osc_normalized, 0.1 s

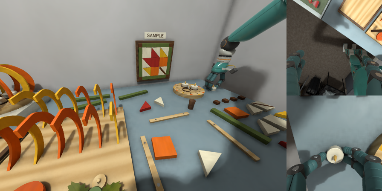R 241 -752 0, 0 0 -100, 50 87 0, 35, tips 0 -26 146, 12 26 147, -12 26 146. L 299 371 316, 0 0 -100, 0 -100 0, 126, tips 0 75 145, 12 -74 147, -12 -74 147. Base. Head -46 29. Camera 171 -65 234, 61 -63 -48, -72 -70 0

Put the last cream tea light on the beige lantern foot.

[0.000, 0.000, 0.000, 0.000, 0.000, 0.000, 0.74, 0.000, 0.015, 0.000, 0.000, -0.013, 0.000, 0.000, -0.012, 0.000, 0.000, 0.000, 0.000, 0.000, 0.000, 0.000, -1.00, 0.000, 0.000, 0.000, 0.000, 0.000, 0.000, 0.000, 0.000, 0.000, 0.000, 0.000, 0.000, 0.000, 0.000]
